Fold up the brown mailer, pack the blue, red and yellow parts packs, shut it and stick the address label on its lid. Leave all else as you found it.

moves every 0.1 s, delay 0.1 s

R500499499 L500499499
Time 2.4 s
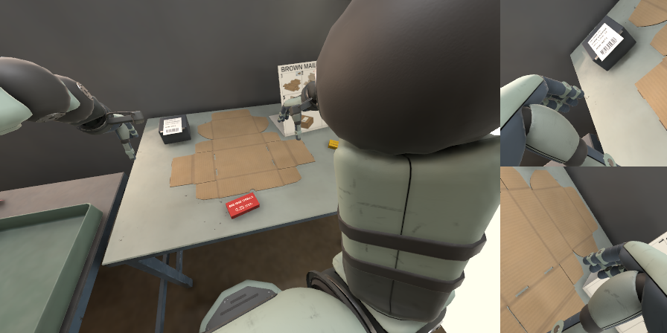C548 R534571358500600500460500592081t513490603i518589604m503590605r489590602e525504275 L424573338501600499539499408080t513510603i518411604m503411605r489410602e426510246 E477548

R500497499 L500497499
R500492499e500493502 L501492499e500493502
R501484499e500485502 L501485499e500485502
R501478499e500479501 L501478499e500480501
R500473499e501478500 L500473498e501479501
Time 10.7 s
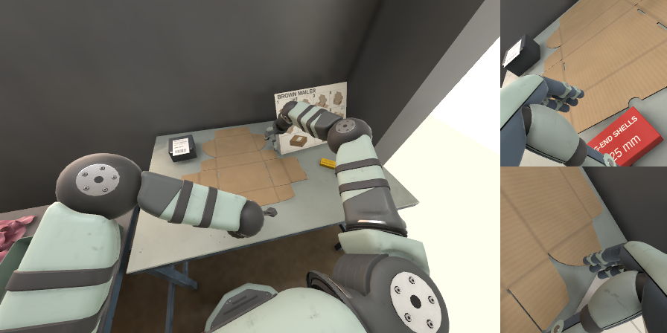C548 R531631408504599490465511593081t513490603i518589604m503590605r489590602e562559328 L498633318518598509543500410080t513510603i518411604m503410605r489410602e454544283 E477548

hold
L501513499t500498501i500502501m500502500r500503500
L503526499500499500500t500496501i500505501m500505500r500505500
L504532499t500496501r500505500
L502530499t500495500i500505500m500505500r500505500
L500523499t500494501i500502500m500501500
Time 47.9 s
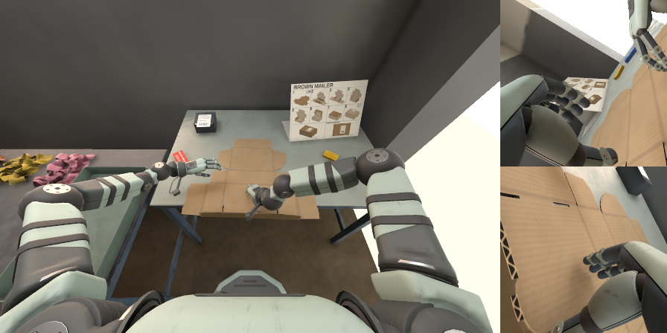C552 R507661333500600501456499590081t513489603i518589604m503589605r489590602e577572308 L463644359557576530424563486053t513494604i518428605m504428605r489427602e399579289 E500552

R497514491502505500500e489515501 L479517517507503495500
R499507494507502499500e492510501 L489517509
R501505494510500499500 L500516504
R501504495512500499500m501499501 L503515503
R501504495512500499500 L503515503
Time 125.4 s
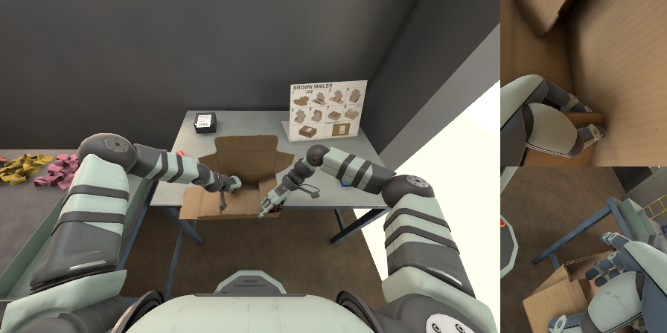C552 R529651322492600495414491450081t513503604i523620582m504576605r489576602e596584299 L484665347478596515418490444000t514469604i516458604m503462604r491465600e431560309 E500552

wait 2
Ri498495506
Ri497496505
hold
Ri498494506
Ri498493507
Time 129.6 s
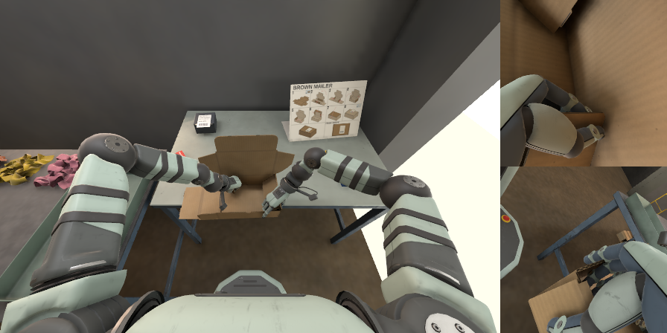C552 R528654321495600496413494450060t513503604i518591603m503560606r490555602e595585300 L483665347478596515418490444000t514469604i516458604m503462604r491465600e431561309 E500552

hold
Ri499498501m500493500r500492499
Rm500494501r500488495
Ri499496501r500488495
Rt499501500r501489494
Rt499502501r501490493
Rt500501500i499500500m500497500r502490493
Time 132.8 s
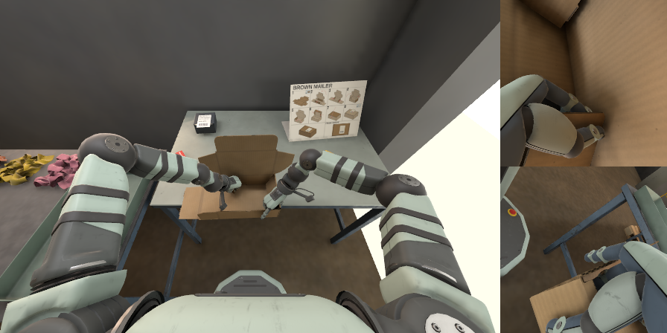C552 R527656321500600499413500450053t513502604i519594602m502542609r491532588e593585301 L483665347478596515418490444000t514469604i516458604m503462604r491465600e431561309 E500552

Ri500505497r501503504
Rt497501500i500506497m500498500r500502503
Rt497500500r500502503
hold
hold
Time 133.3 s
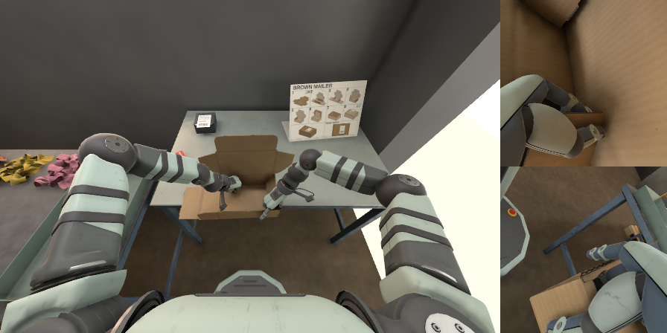C552 R527656321500600499413500450056t513501604i520599600m502541610r492536594e593585301 L483665347478596515418490444000t514469604i516458604m503462604r491465600e431561309 E500552

R499500500498499503500
R500498501497500505500
R501497501496500506500
R502496501496500506500i500505497m500497499r501503503
R502496501496501506500m501495499
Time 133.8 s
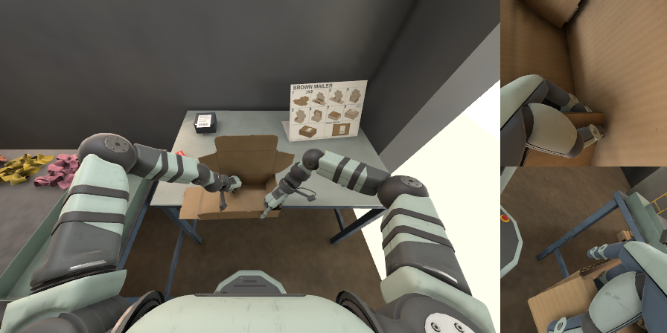C552 R527655321493600495414492450057t512501604i520600599m502542610r492536595e594585300 L484664347478596515418490444000t514469604i516458604m503462604r491465600e431560309 E500552

R502496501496501506500i500505497r500503503
R502496500496500506500i501505496m501494498r500503503
R502496500497500506500i501505496r500503503
R501497500498501504500i501505496m501495498
Ri500505496m501495498
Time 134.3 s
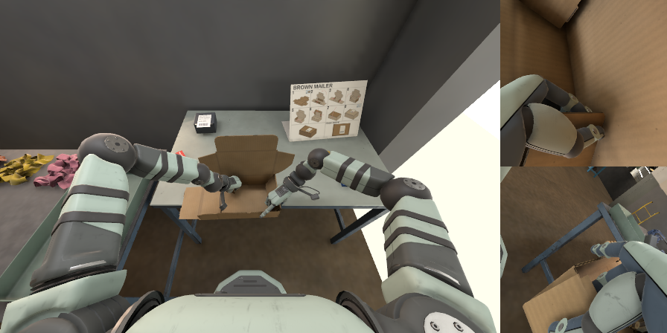C552 R528653322483598490415480452059t511501604i520606596m502540610r492540599e596586298 L484665347478596515417490444000t514469604i516458604m503462604r491465600e431560309 E500552

R500500500i500505496m501495498
Ri500505496m501494498
Ri500505496
R501499500499500501500i501505496
R501499501498500503500i501504496m501494498
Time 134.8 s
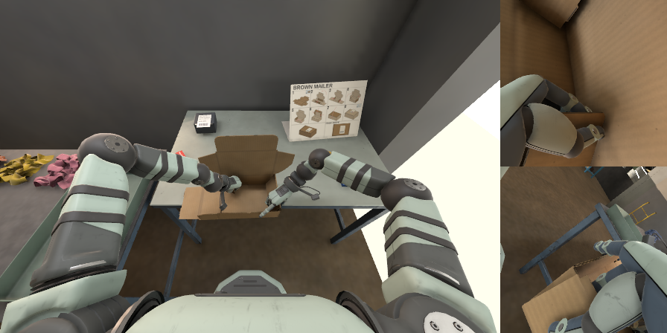C552 R528653322482598489414479453061t510501604i520611591m503538610r492540600e596586298 L484665347478596515417490444000t514469604i516458604m503462604r491465600e431560309 E500552

R501499501497501504500i501504496
R501498501497501504500i500504495
R501498501498501504500
R501499502498502504500i500504496m501494498
R500499507499506503500i501504495
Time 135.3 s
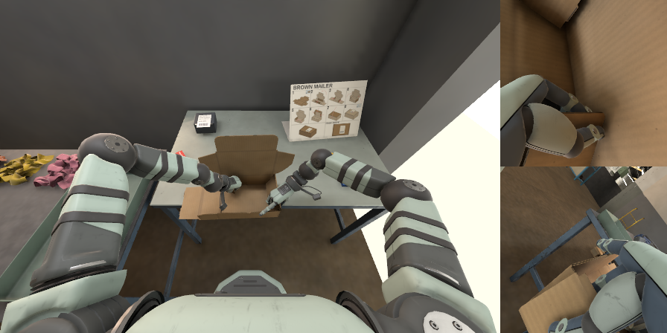C552 R528652322475596485416471455062t510501604i521614588m503537610r492540600e596587298 L484665347478596515417490444000t514469604i516458604m503462604r491465600e431560309 E500552

R500500513500511501500
R499500515500513500500i501504496m500495498
R499500515500513499500i500504495m500495497
R498503515501513496500i500504495m500494497
R497505514503513493500i500503496
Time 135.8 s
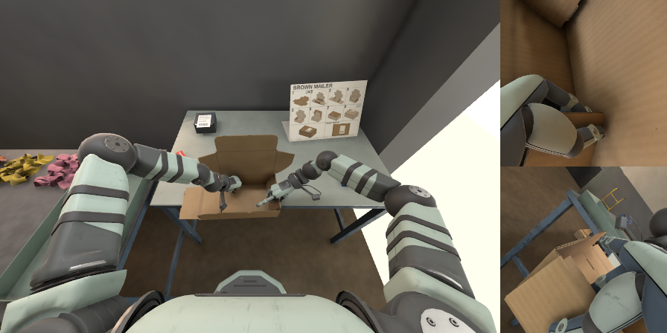C552 R528652329471595490409470472063t510501604i522618584m504535609r492540600e599589295 L484665347478596515418490444000t514469604i516458604m503462604r491465600e431561309 E500552

R497506513503512491500i500504495
R497506513502511490500
R497508512502510489500
R497510510502509488500m499495497
R498512507502507487500m499495497
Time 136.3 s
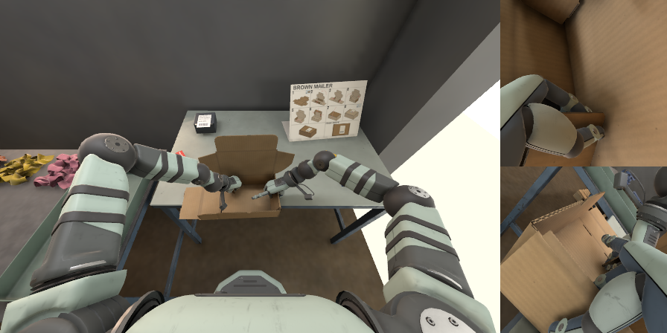C552 R527656335487599498401487490063t510501604i521621582m505533608r492540600e599590296 L484665347478596515418490444000t514469604i516458604m503462604r491465600e431561309 E500552

R498512506502505487500m499495498
R499508503501503491500i500501499m499495498
R499505501
hold
Rt498501500
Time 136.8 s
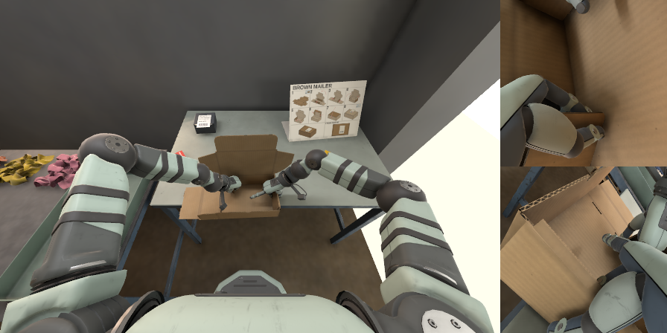C552 R527659338502600500400502497063t511501604i521621581m504532608r492540600e595589299 L483665347478596516418490444000t514469604i516458604m502462604r490465600e431561309 E500552

Ri500495506
Ri499491509
Ri498493507
Ri498489509
Ri500489508
Ri502488508
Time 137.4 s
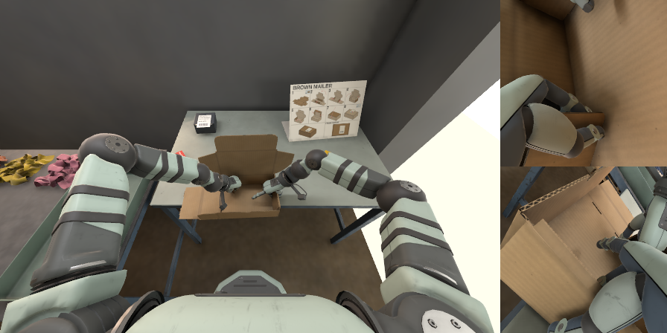C552 R527659338502600500400502497058t511501604i520612590m504532608r492540600e595589299 L483665347478596516418490444000t514469604i516458604m502462604r490465600e431561309 E500552

Ri502488507
Ri501487506
Ri499487505
Rt498500500i499487504
Ri499489503
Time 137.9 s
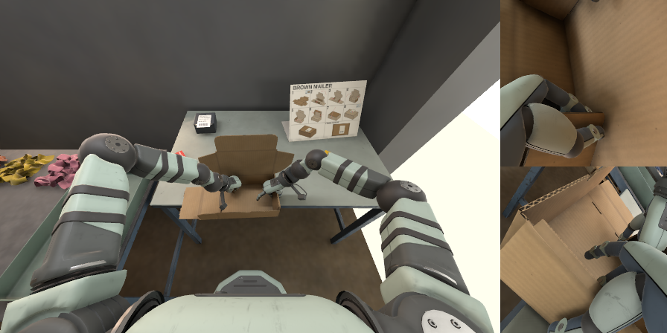C552 R527659338502600500400502497048t511501604i521592602m504532608r492540600e595589299 L483665347478596516418490444000t514469604i516458604m502462604r490465600e431561309 E500552

Ri499490503
hold
hold
R499504501
R500505501
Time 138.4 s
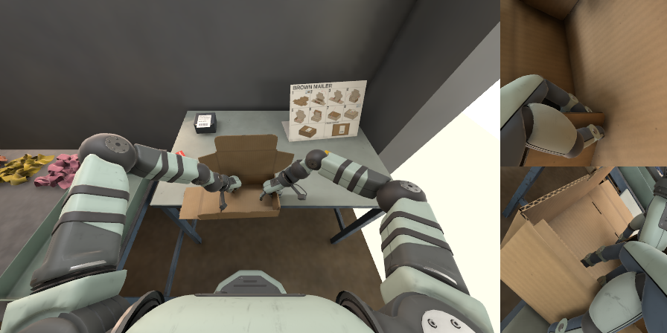C552 R527659338502600500400502497042t510501604i520578606m504532608r492540600e595589299 L483665347478596516418490444000t514469604i516458604m502462604r490465600e431561309 E500552

hold
R501505501
R502505501
hold
R502505501
Li500515492
hold
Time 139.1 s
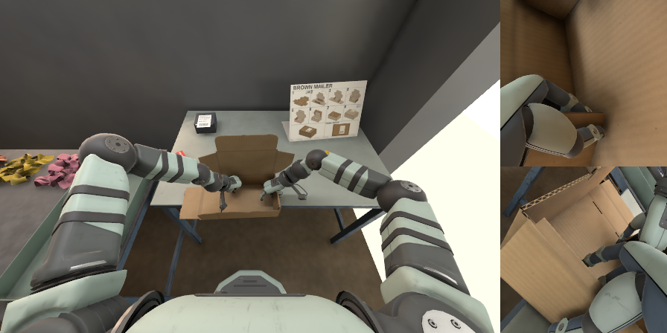C552 R527659338502600500400502497042t510501604i520578606m504532608r492540600e595589299 L484665347478596516418490444000t514469604i516458604m502462604r490465600e431561309 E500552

hold
R503505501t503503501i498497500m499505498r498502502
R505505501i498496500m499506498
R506506501t502502500
R505505500i499496500
R505503500i500496500
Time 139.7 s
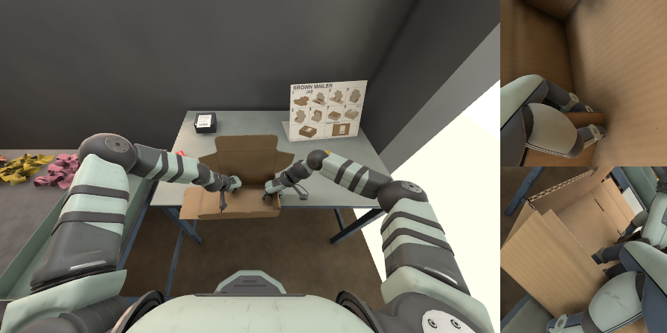C552 R529660338502600500400502497041t513503605i518574606m503539607r490542602e595589298 L484664347478596515418490444000t514469604i517459604m503463604r491465600e431561309 E500552

R505502500t500499500i500496500
R505502500i500496500
R506503500i500496499
R506503500i500496500
R506503500i500495500
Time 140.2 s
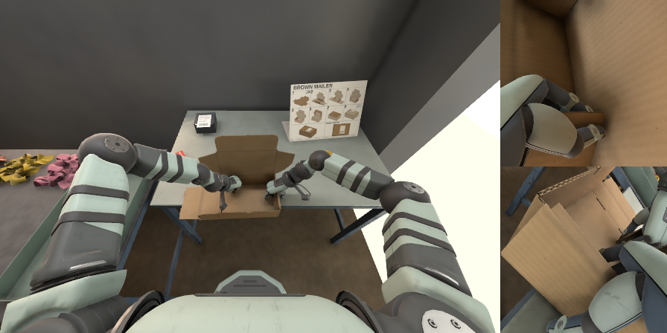C552 R531660338502600500400502496040t512502604i518568605m503541607r490542602e597588298 L484664347478596515418490444000t514469604i517458604m503463604r491465600e431560309 E500552

R506503500i500495500r500501500
R507503500i500495500
R507503500i500495500
R508503500i500495500
R508504500i500495500
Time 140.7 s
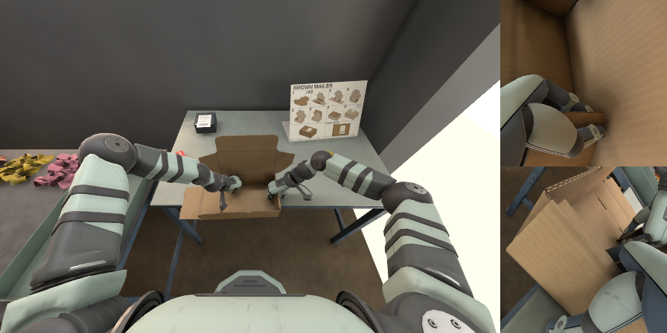C552 R532661338502600500400502496038t512502604i518561605m503544608r490545602e598588297 L484664347478596515418490444000t514469604i517458604m503463604r491465600e431561309 E500552

R509504500i500495500r500499500
R508504500i500495500
Ri500495500
Ri500495500r500498499 L497508499
Ri500495500
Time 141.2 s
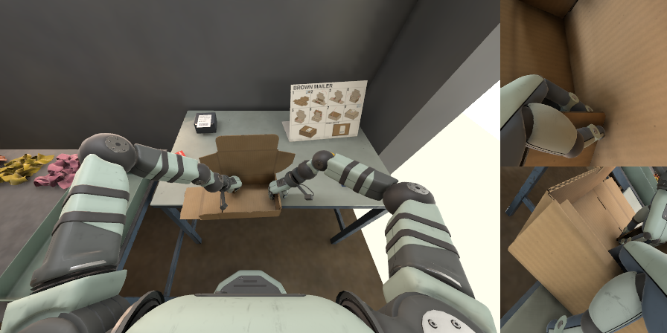C552 R533661338501600500400501496035t512502604i518553605m502546609r489546603e598588297 L484664347478596515417490444000t514469604i517458604m503462604r490465600e432561309 E500552

Ri500495500
Ri500494500
Ri500494500
Ri500494500
Rt501514500i500493497m501489495r501497499
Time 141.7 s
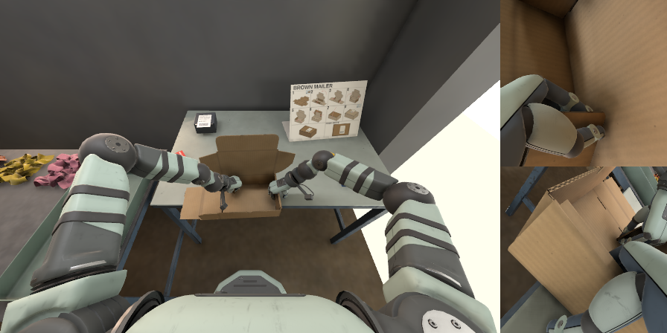C552 R533661338501600500400501496032t512502604i518547606m502546609r489547603e598588297 L484665347478596515417490444000t514469604i517458604m503463604r490465600e432561309 E500552

Rt502527497i499487493m502486492r501495498
Rt502536493i498482490m502483491r501494497
Rt502526493i498485491
Rt502521492i497480491
Rt498504502i498492497m500505500r501493496
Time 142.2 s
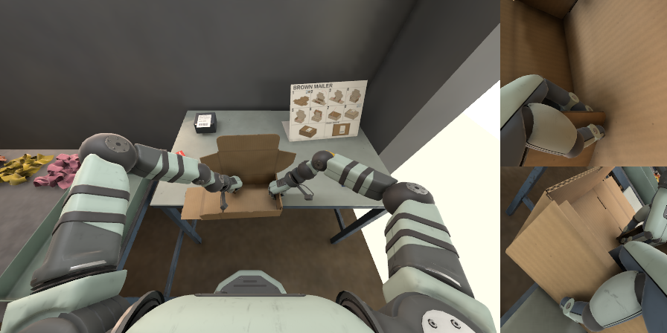C552 R533661338501600500400501496004t514525603i519541604m503542607r490543601e598588297 L485664346479597515417491445000t514469604i517458604m502462604r490465601e432561309 E500552

Rt499512500i499498498r501490494
Rt497509501
Rt498514498i500496497
Rt500518496m501501500
Rt501518495r504489494
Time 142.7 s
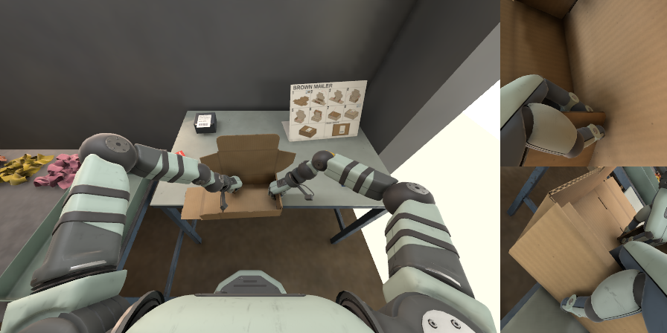C552 R534661338502600500400502496006t511527606i517544604m503547607r487544601e598588297 L484664347479596515417490445000t514469604i517458604m502462604r490465601e431561309 E500552

Rt501517495i500494498r505488493
hold
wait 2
R503502500500501503500
R504500501499500506500
R504499501499500508500
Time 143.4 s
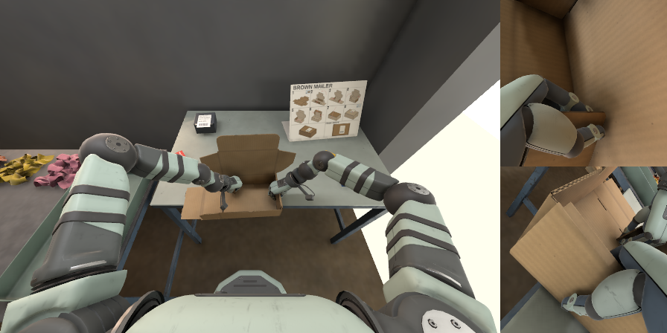C552 R534661338499600500400499495005t511528606i518545605m504547607r486544601e598588297 L484664347479596515417490445000t514469604i517458604m502462604r490465601e431561309 E500552

R504499501499501508500
R504498500500501508500
R504497500500501508500
R503497501500501508500
R503496501499501508500
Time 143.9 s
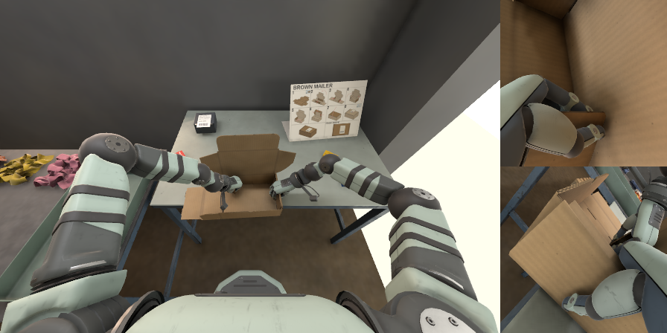C552 R534660338486599499401486494006t511528606i518546605m504547607r486545602e601590294 L484664346479596515417490445000t514469604i517458604m502462604r490465601e431561309 E500552

R503496500500501506500
hold
hold
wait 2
R500499500500501494500e497500502
R499501500501501488500
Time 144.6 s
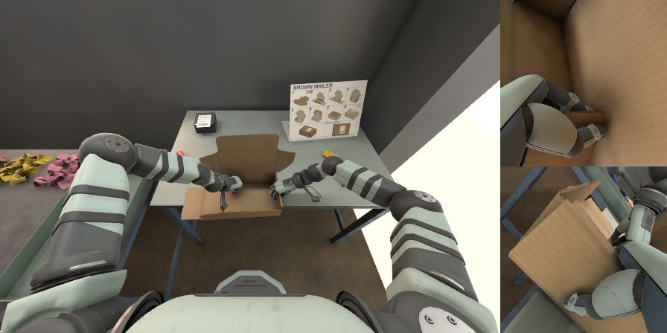C552 R534660338480598499402480494006t510528606i518546605m504547607r486545602e602591292 L484664346479596515417490445000t514469604i517458604m502462604r490465601e431560309 E500552

R499502501502501485500
R499503500501500486500
R500503500501500491500
R501503500500501496500
hold
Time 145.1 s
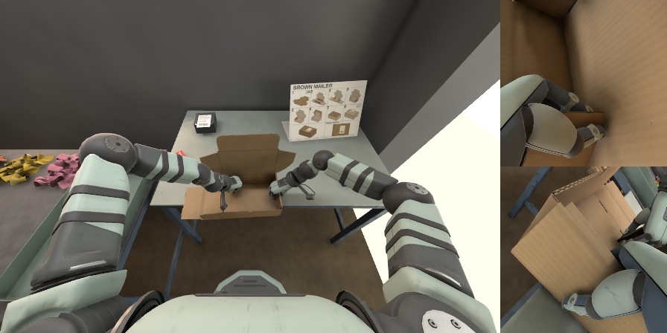C552 R534661338501600500400501493005t511528606i518545605m504547607r486544601e598588297 L484664347479596515417490445000t514469604i517458604m502462604r490465601e431561309 E500552

hold
Rr504490495
Rt501510497i500501500m500502500r504491495
Rt500494501i501515503m500513502r502496498
Rt501478501i500533502m500525502r499513503
Rt501468499i499535500m499534499r499530503
Rt502471497i498523498m499530496r501537502
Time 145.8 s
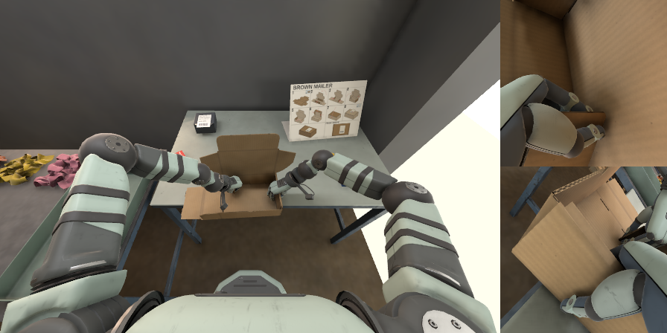C552 R534661338502600500400502494025t511522607i519560608m504559609r486546602e597588297 L484664347479596515417490445000t514469604i517459604m502462604r490465601e431561309 E500552

Rt501479496i499515497r504531499
Rm500509498r505520497
Rr504513496
Ri500502499m500501500r502506498
Rr500501500
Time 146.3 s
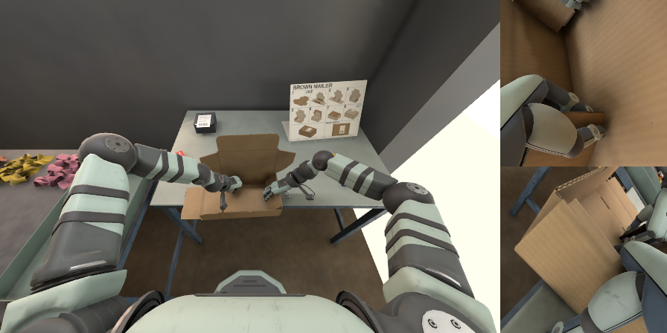C552 R534662338502600500400502495081t513490603i518589604m503590605r489590602e597588297 L484664346478596515417490445000t514469604i517459604m502462604r490465601e431560309 E500552

R499497500t500506501i500496501m500498500r500496501
R499482499500504500500t500510501m500495500r500492501
R500468498500509500500t500509501m500491500r500490500
R501470497499514500500t500507500m500489500r500489500
R501480496499517500500t500504501i500496501m500500501r500495500e515499488
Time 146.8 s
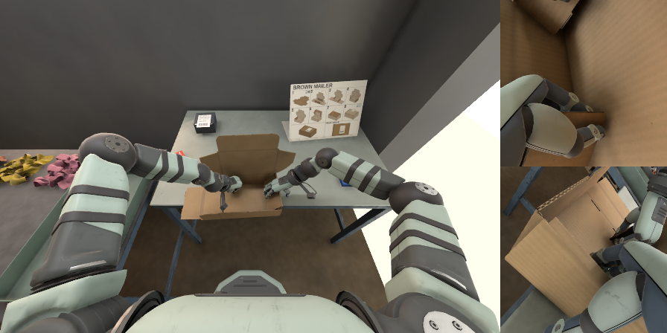C552 R534655337502600500400502501075t513498604i518586605m503585605r490585602e601585295 L484664346478596515417490445000t514469604i517459604m502462604r490465601e431560309 E500552

R501485496499519500500t500506501i500494501m500502500e514503487
R501487495499519501500t500508500i500492500m500499500r500499500
R501488495499519501500t500507500i500494500m500497500r500497500
R502489496499519500500
R502489496499519500500t500494500m500495500
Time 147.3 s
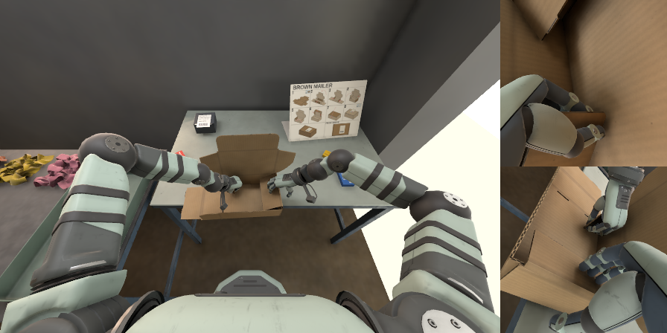C552 R535646335500600498406501534059t513508605i517577606m503581605r490579602e608585288 L484664346478596515417490445000t514469604i517459604m502462604r490465601e431560309 E500552

R503489496499518501500
R508492496499517501500
R512496497499515500500
R509503499
R503509500500503500500
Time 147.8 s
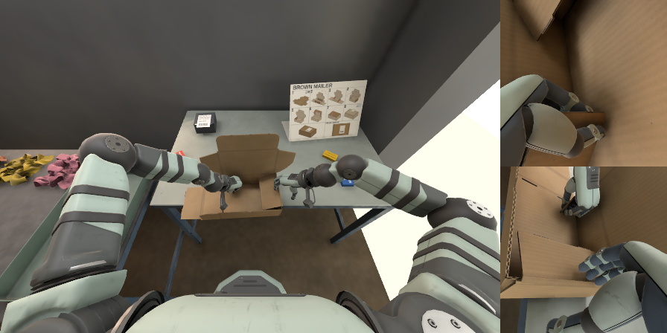C552 R539641333498600496422501562061t513502605i517576606m503576605r490577602e614583283 L484664347478596515417490445000t514469604i517459604m502462604r490465601e431561309 E500552

R499512500
R500515499499500499500
R501518498m499503502
R502521498e497511500
R502521497
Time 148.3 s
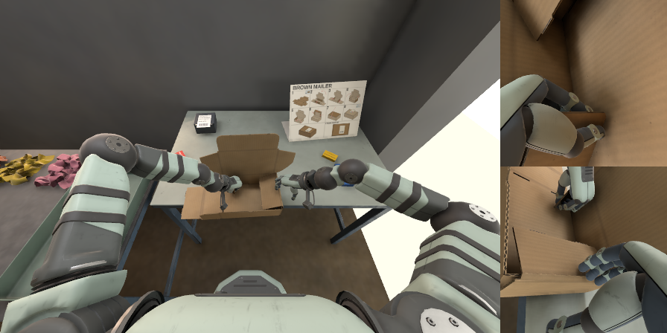C552 R540643335496600499423498564060t513502605i517576606m504573602r490577602e615584282 L484665347478596515417490445000t514469604i517459604m502462604r490465601e431561310 E500552

Rm499505504
hold
Rm499507506
Rm498508506
hold
